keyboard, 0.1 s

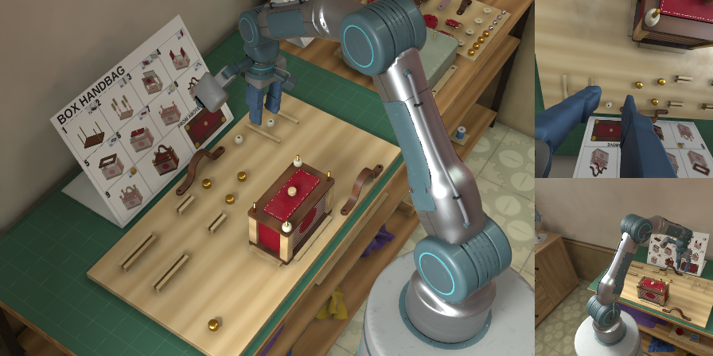R -23 1227 1217, -5 100 -5, -71 -7 -71, 36. Camera 1404, 0 76 65, 100 0 0

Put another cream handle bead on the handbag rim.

> a9 f13 w12 q9
